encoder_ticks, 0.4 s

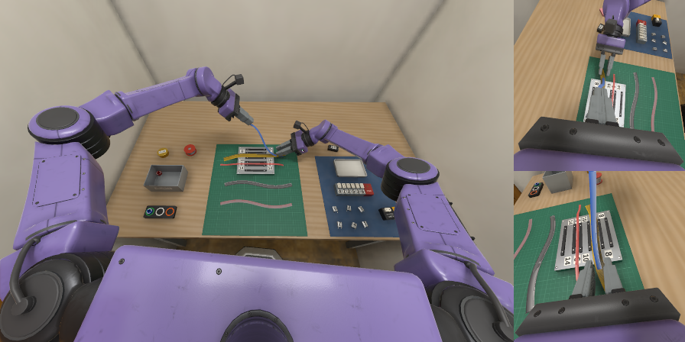R joints 75 24 74 50 135 67 -118, 601 -57 45, -7 79 -61, 100 8 0, 20. L joints 97 36 74 75 119 65 -81, 612 80 208, 5 -67 -74, -100 -8 0, 0. Torso joints 764. Base. Head 5 60. Camera 117 6 682, 50 4 -86, 9 -100 0
2896,2316,2893,2616,3589,2811,711,20,3150,2460,2885,2899,3399,2783,1125,0,764,0,0,2048,2106,2729

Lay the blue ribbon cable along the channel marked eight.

2834,2280,2945,2556,3631,2842,631,17,3150,2459,2885,2899,3399,2783,1126,3,764,0,0,2048,2106,2728
